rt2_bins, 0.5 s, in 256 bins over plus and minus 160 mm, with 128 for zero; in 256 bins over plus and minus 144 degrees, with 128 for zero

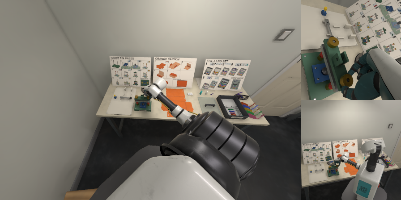R 469 -404 133, -1 -1 -100, 100 -3 -1, 13, tips 15 26 124, 15 66 125, 7 43 74, -10 40 65, -22 39 59. Base. Head -41 51. Camera 47 -57 763, 47 -41 -78, -66 -75 0

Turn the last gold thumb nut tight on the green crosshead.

0 128 128 128 128 128 79 255 129 136 126 129 119 125 128 128 124 128 128 125 129 129 125 128 128 128 128 128
